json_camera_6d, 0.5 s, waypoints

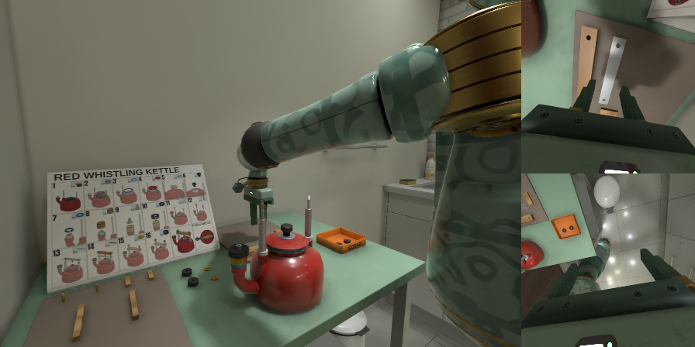R 499 -176 810, -2 99 15, 84 -7 53, 110. L -7 165 777, 1 99 12, -54 -9 84, 44. Base. Camera 345, 0 -99 -13
{"right": {"position": [0.499, -0.176, 0.810], "rotation": [-0.535, -0.138, 0.833, 0.844, -0.069, 0.531], "gripper": 0.110}, "left": {"position": [-0.007, 0.165, 0.777], "rotation": [-0.842, 0.078, -0.534, -0.539, -0.094, 0.837], "gripper": 0.044}, "base": [0.000, 0.000, 0.000]}

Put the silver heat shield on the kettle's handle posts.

{"right": {"position": [0.499, -0.176, 0.809], "rotation": [-0.535, -0.137, 0.833, 0.844, -0.068, 0.531], "gripper": 0.110}, "left": {"position": [-0.008, 0.189, 0.786], "rotation": [-0.843, 0.077, -0.533, -0.539, -0.107, 0.836], "gripper": 0.044}, "base": [0.000, 0.000, 0.000]}
